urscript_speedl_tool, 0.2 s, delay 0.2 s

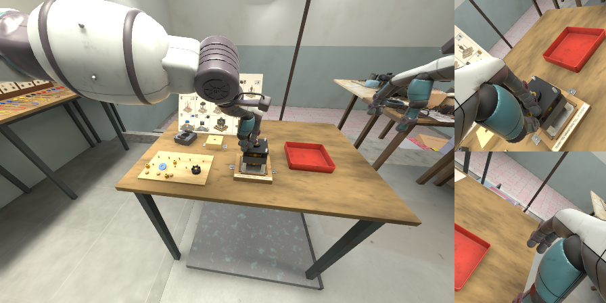R 488 199 427, 0 100 -1, 13 1 99, 90, tips 22 3 153, 34 113 155, 9 113 154. L 59 278 393, -2 100 0, -54 -1 -84, 0, tips 22 -47 152, 34 -67 154, 8 -66 154. Base. Head 4 38. Camera 419, 0 61 79, 100 0 0

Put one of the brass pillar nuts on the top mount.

speedl(in_tool([0.000, 0.000, 0.000, 0.00, 0.00, 0.00]), a=5) # right
rq_move(62) # right
set_thumb([0.000, 0.000, 0.000]) # right
set_index([0.000, 0.000, 0.000]) # right
set_middle([0.000, 0.000, 0.000]) # right
speedl(in_tool([-0.009, 0.001, 0.000, -0.02, -0.02, 1.33]), a=5) # left
rq_move(255) # left
set_thumb([0.000, 0.000, 0.000]) # left
set_index([0.000, 0.000, 0.000]) # left
set_middle([0.000, 0.000, 0.000]) # left
set_base([0.000, 0.000, 0.00])
set_head([0.00, 0.00])
